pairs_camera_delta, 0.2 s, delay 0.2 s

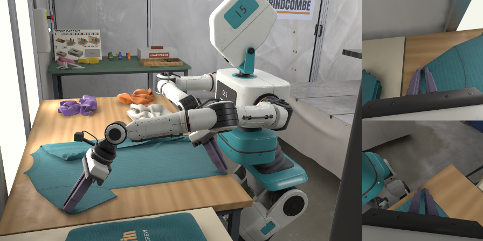R 150 172 1269, 47 88 3, -49 29 -82, 13. L -326 247 1024, -56 82 10, -33 -33 88, 14. Base. Camera 606, 3 -94 -34

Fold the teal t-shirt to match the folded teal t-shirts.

R: position x=-1 y=+2 z=+0 rotation rx=+0.4 ry=-0.1 rz=+0.2 grip=-12 | L: position x=-1 y=+4 z=+7 rotation rx=+0.1 ry=+0.3 rz=-0.5 grip=-14 | base forward=+0 left=+0 turn_left=+0.0
